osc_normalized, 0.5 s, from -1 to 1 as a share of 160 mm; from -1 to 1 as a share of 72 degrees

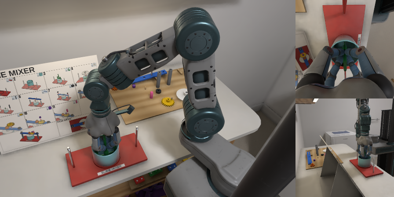R 342 332 91, -2 -1 -100, -70 71 1, 9, tips 0 -14 157, 14 0 157, 0 15 158, -15 0 157. Base. Camera -136 424 736, 66 -34 -66, -41 -91 6

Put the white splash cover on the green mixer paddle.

[0.000, 0.001, 0.024, 0.000, 0.000, 0.000, 0.64, 0.000, -0.050, -0.001, 0.050, 0.000, 0.000, 0.000, 0.049, 0.000, -0.046, 0.000, -0.001, 0.000, 0.000, 0.000]
